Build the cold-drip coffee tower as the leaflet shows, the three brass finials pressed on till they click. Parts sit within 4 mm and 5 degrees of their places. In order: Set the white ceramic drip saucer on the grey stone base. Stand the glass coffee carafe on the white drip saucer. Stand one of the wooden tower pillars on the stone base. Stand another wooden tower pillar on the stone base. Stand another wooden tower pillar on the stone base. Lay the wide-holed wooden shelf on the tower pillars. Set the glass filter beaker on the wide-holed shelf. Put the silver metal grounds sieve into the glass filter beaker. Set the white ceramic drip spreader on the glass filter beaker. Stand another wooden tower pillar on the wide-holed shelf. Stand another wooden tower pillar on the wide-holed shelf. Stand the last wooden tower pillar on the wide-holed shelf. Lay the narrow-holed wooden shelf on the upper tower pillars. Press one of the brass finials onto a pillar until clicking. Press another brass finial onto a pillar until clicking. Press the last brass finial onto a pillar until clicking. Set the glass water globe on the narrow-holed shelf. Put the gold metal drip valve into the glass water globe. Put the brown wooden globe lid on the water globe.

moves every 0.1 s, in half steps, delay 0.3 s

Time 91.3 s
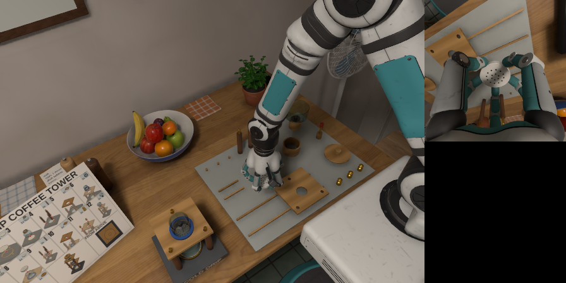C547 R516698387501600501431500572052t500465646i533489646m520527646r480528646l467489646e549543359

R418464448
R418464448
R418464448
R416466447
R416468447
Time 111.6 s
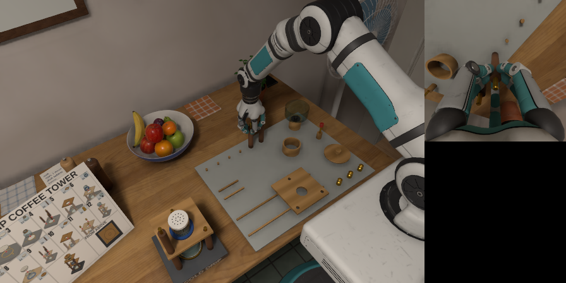C547 R514709457500600500476500597017t500483647i516495647m510514647r490513647l485495647e550574394

Rt500514492i478507486
hold
hold
R502478499
R499458493
R484442474
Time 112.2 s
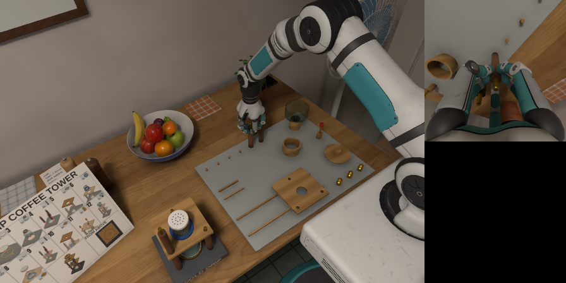C547 R514709457500600500476500597016t500484646i516495647m510513646r491512646l486495647e550574394

R467438452
R452442433
R445454418
R441462414
R440462415
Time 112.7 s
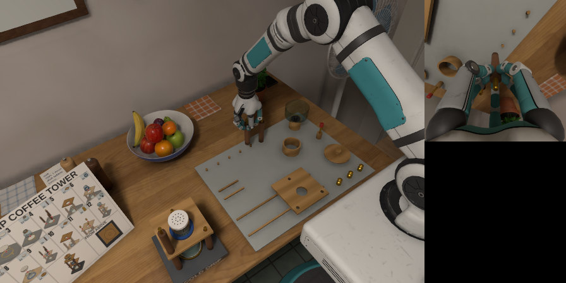C547 R509696450500600501476499597016t500484646i516495647m510513646r491512646l486495647e550565388

R441462417
R442462415
R442462415
R441460414
R440460415
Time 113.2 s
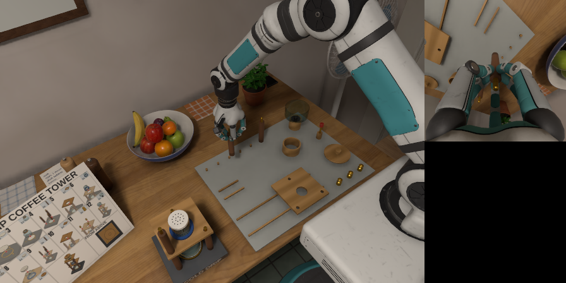C547 R492686427500600501476499597016t500484646i516495647m510513646r491512646l486495647e545555374

R442462415
R442462415
R441462417
R441462414
R441462414i478508485r512483487l522506486
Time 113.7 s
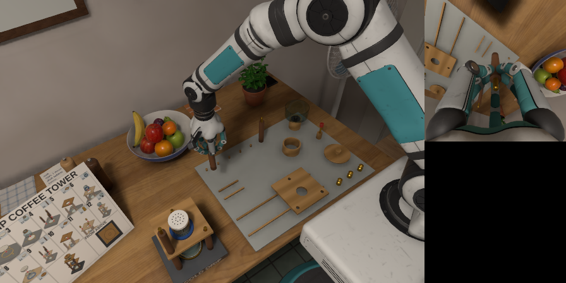C547 R476676404500600501476499597016t500484646i516495647m510513646r491512646l486495647e541549360

R441466414
R440470415
R441474414
R444476417
R453480432
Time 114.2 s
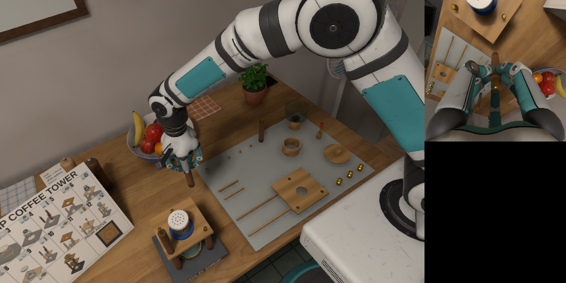C547 R459667380500600501476499597016t500484646i516495647m509513646r491512646l486495647e537546348

R467484452
R486492476
R498496491
hold
hold
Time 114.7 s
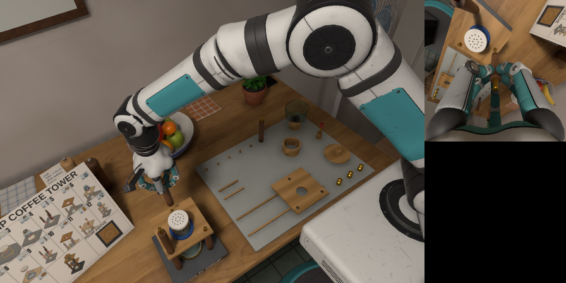C547 R446662363500600501476499597016t500484646i516495647m509513646r491512646l486495647e532548340

R504516499
R503532497
R503534498
R502524499i477507485m488482486r513484487
R504518499
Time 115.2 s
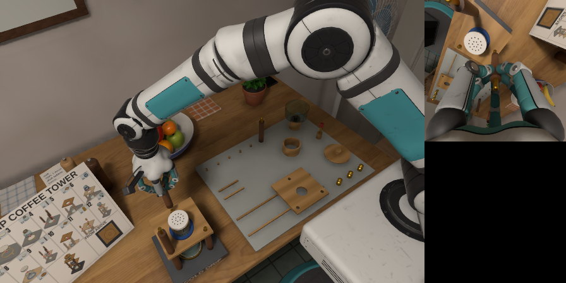C547 R446665362500600500476500597016t500484646i516495647m509513646r491512646l486495647e531549340

R504516499
R503518500
R503518500
R503510500
hold
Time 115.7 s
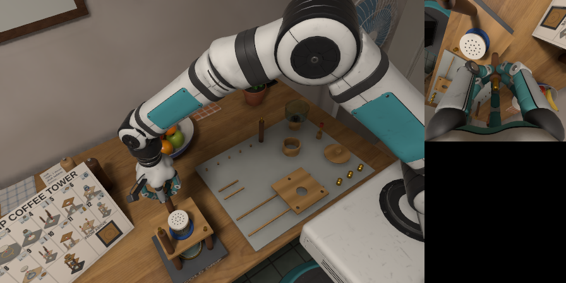C547 R446672362500600500476500597016t500484646i516495647m510513646r491512646l486495647e529551341

hold
Rt500507496i488504493m494490494r507491494l512503494
Rt500500501i499500500m500499500r500499500l501500500
Rt500499500i501500500m500501500r500501500l499500500
Rr500501500
Rt500500499i500500499m500500499r500501499l500500499
Rt500499499i500500499m501500499r499501499l499500499
Rt500496499i504499499m503503499r498503499l496499499
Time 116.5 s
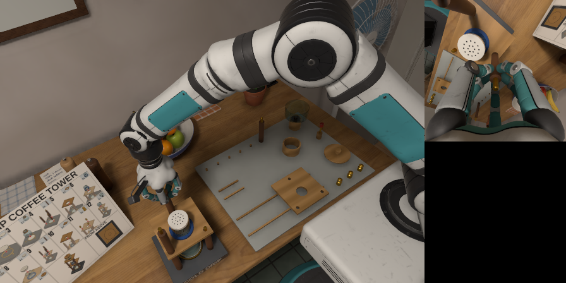C547 R446673362500600500476500597019t500482647i517494647m511514647r490513647l484494647e528552341

Rt500495500r498503500
Rt500497500m502503500l497499500
Rt500499501i502499501m501502501r498502501l497499501
R502486499
R502468499
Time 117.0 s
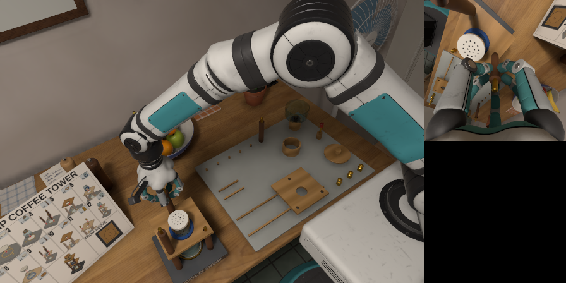C547 R446674362500600500476500597025t500478645i520494646m512517645r488516646l481494646e527552341

R507444502t500496500i503499500m502503500r497504500l495499500
R512424508i503499500m502503500l496499500
R527432530
R549470558
R564506577
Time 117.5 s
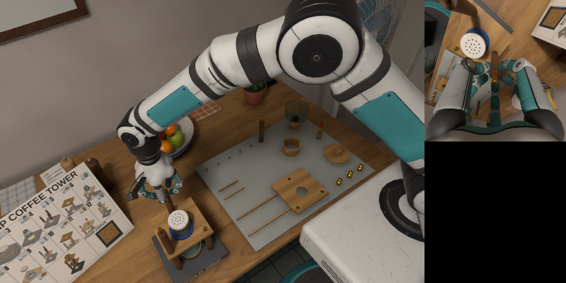C547 R446668362500600500476500597031t500477646i523493647m514519646r486519646l478493647e530550340

R566522583
R566524583
R569524580
R569524580
R568524582
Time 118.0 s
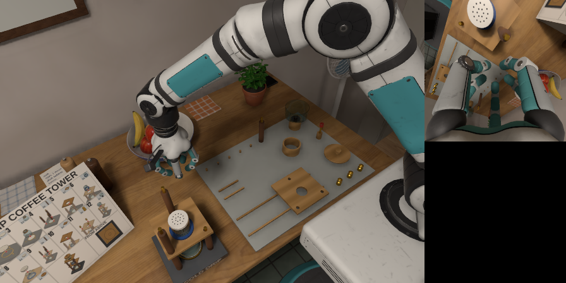C547 R458662378499600500476500597037t500473646i525492647m516521646r484522646l475492647e539544346

R568526582
R567526580
R567526580
R568524582
R568524581
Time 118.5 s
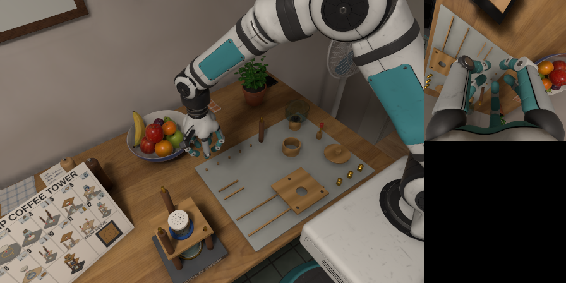C547 R476669401500600500476500597037t500473646i525492647m516521646r484522646l475492647e544544355

R568524582
R568524582
R567524580
R567524580
R568526582
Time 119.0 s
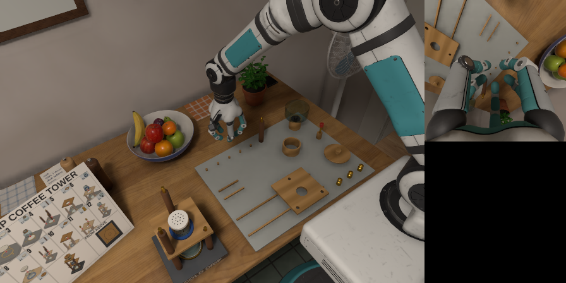C547 R495677425500600500476500597037t500473646i525492647m516521646r484522646l475492647e549549370

R566524583
R567524580
R565526578
R564530577
R554534564
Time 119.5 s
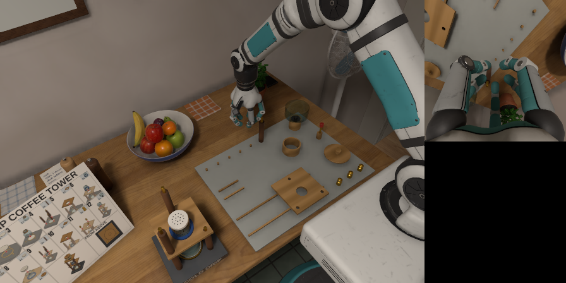C547 R511684445500600500476500597037t500473646i525492647m516521646r484522646l475492647e554555380

R535538541
R517530517
R505514503
hold
hold
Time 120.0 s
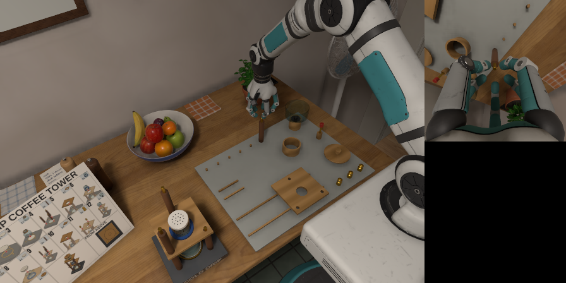C547 R525693464500600500476500597037t500473646i525492647m516521646r484522646l475492647e558565392

R502498499
R502502499
R502516499
R502532499
R502548499
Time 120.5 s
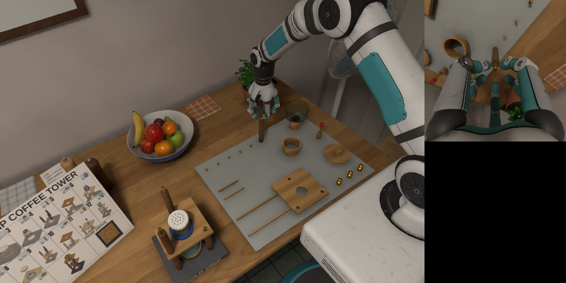C547 R526695464500600500476500597037t500473646i525492647m516521646r484522646l475492647e558566393

R503552500
R502544499
R502530499
R502514499
hold
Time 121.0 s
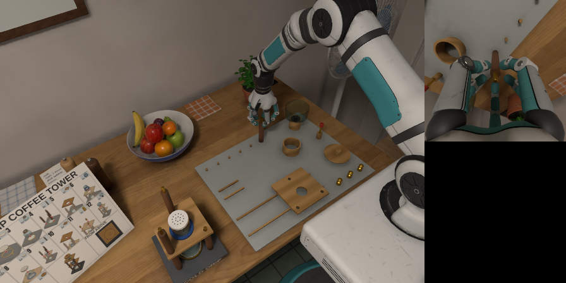C547 R526706464500600500476500597037t500473646i525492647m516521646r484522646l475492647e557572396

hold
Rt500501500i498501499m499499500r501499500l502501499
Rt500504500i494502499m497496500r503496500l506502499
Rt500508500i491503500m495493500r505494500l509503500
Rt500510500i490503500m494492500r506492500l510503500
Rt500511500i489504500m493491500r507491500l511503500
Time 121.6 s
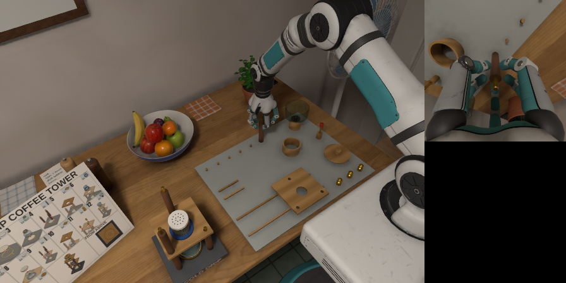C547 R526709464500600500476500597036t500474646i524492647m515521646r484521646l476492646e556575397

Rt500505500i495502500m497496500r503496500l505502500
Rt500502498i495502497m497496497r502497497l505501497
R503500497t500508494i486504491m492488491r508489491l513504491
Rt500514491i479506485m487482486r513483486l521507485
Rt500516491i477507484m487481485r514482486l523508484
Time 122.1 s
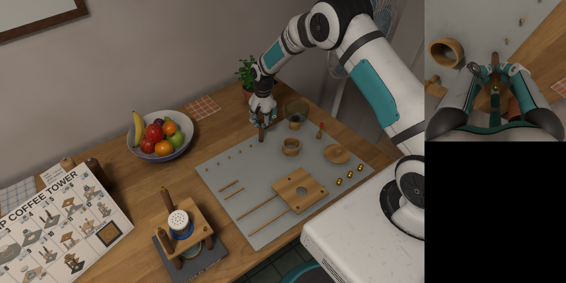C547 R526708464500600500476500597019t500483648i516495649m510515648r489515648l484495648e556575397

Rt500515492i478507485
Rr513482487
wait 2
R500478497
R498458491
R488444469
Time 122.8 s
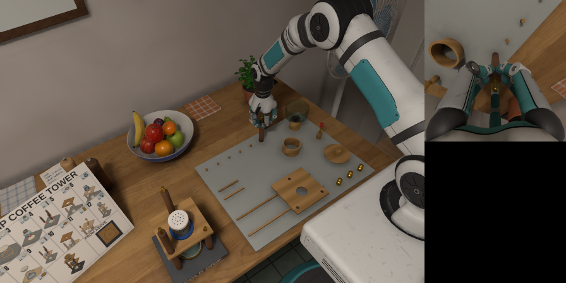C547 R526709464500600500476500597016t500484646i515495646m509513646r490513646l485495646e556575397

R475442443
R466448422
R460460409
R458468403
R458468403
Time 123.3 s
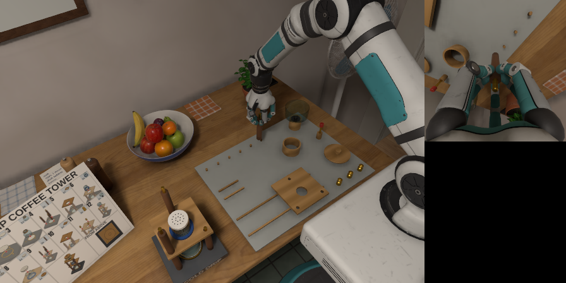C547 R522697456500600501476499597016t500484646i515495646m509513646r490513646l485495646e556565391

R458468403
R458468403
R458468403
R459468404
R459468404
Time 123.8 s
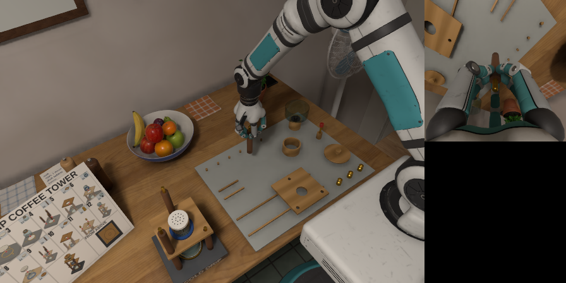C547 R510688430500600501476499597016t500484646i515495646m509513646r490513646l485495646e552552376

R458468403497500500500
R458468403
R459468404
R459468404
R458468403
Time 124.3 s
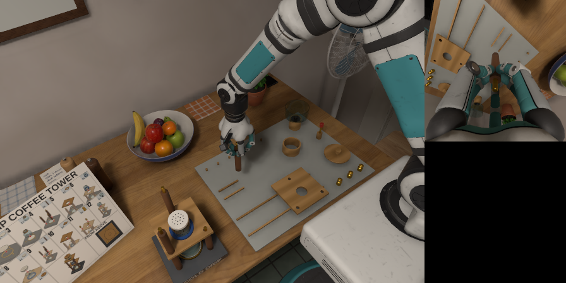C547 R498680403500600501476500597016t500484646i515495646m509513646r490513646l485495646e550543360

R458468403
R459468404
R459468404
R458468403
R458468406
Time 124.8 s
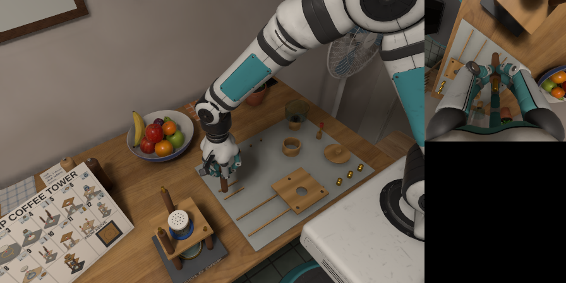C547 R486672377500600501476500597016t500484646i515495646m509513646r490513646l485495646e550537346

R462468410
R470474427
R479482448
R490490472
hold
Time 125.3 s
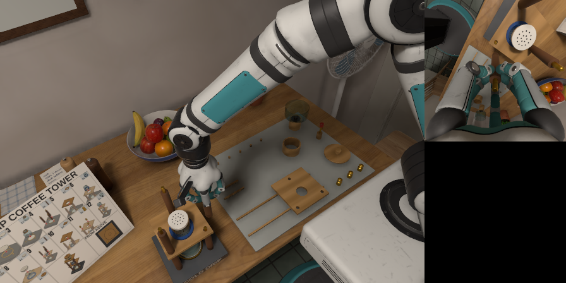C547 R475664352500600500476500597016t500484646i515495646m509513646r490513646l485495646e550535335

hold
hold
hold
R502516499
R502532499
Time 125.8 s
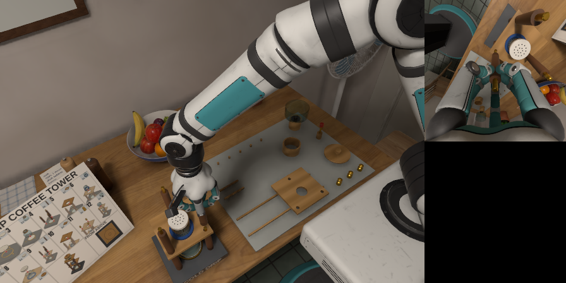C547 R473662347500600500476500597016t500484646i515495646m509513646r490513646l485495646e550535332

R503534500
R503524500
R504520499
R504518499
R503518500
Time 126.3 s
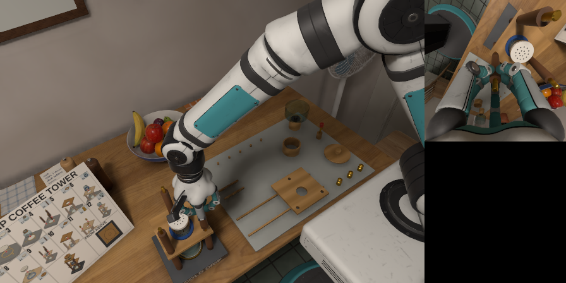C547 R472669347500600500476500597016t500484646i515495646m509513646r490513646l485495646e547537333

R503518500
hold
R504502499t500515491m487482487r513484488l522507486
hold
hold
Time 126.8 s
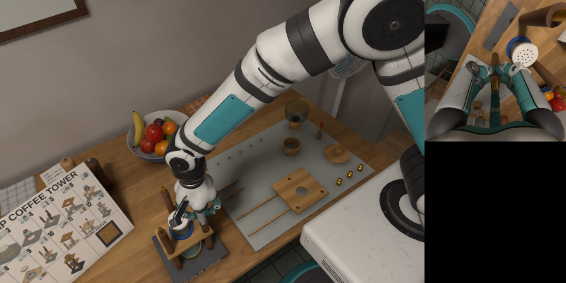C547 R472673347500600500476500597016t500484646i515495646m509513646r490513646l485495646e544539334

Rt500508496i488503494m493491494r507491495l512504494
Rt500499500i499500500m500499500r500499500l501500500
Ri501500500m501500500r499500500l499500500
hold
Rt500500499i500500499m500501499r500501499l500500499
Rt500499499i501500499m500501499r500501499l499500499
Rt500495499i504499499m502504499r498504499l495498499
Rt500494501i506498500m503504500r497505500l494498500
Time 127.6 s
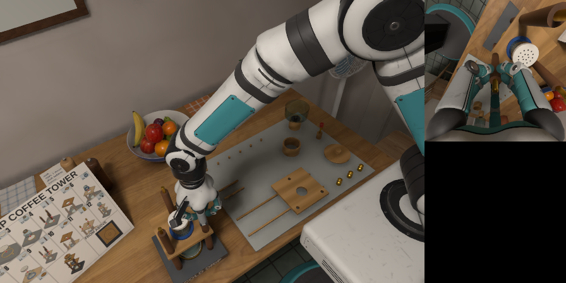C547 R473674347500600500476500597020t500483646i517495647m511514647r489515647l483495647e543539334

Rt500496501i505498500r498503500l496499500
Ri502499501r499501501
R502488499
R502472499
R503452500t500496500i504499499m502503500r498503500l496498500
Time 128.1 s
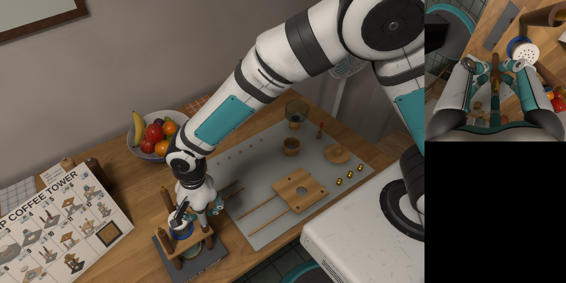C547 R473674347500600500476500597030t500477646i522493646m514519646r486519646l478493646e543539334

R507432502t500492500i507498499m504506500r496506500l493497500
R522428511t500489500i510497500m506508500r494509500l490497500
R547442529500498500500t500489500i511496500m507509500r493510500l489497500
R568466543500496500500t500489500i512496500m507510500r493510500l489496500
R578484550500494500500t500489500i512496500m507510500r493510500l489496500
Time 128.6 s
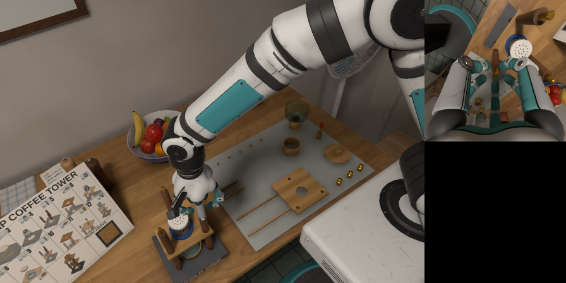C547 R473662347500600500476500597040t500471646i526492646m516522646r484522646l473491646e549535333

R581500553502494499500t500489500i512496500m507510500r493509500l489496500
R581514553502492499500t500489500i511496500m507510500r493509500l488496500
R577530548502490499500t500489500i511497500m507510500r493509500l488496500
R572544545500492500500t500489500i511497500m507510500r493510500l489496500
R568554543500492500500t500489500i511497500m507509500r493510500l489497500
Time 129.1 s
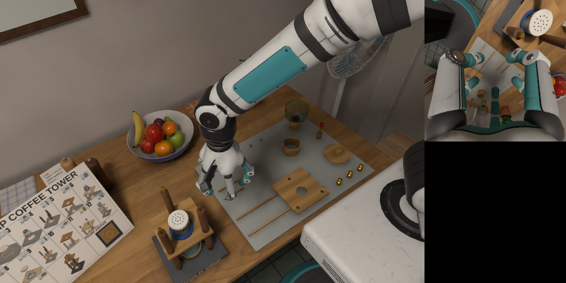C547 R494658361500600500471500596078t500452646i545485646m528538646r473538646l455485646e567529333

R565560543502492499500t500489500i511496500m507509500r493510500l489497500
R565562543502492499500t500489500i511496500m507509500r493510500l489497500
R565562540502492499500t500489500i511496500m507510500r493510500l489496500
R565560540502492499500t500489500i511496500m507510500r493509500l489496500
R565560540500490500500t500488500i511496500m507510500r493509500l489496500
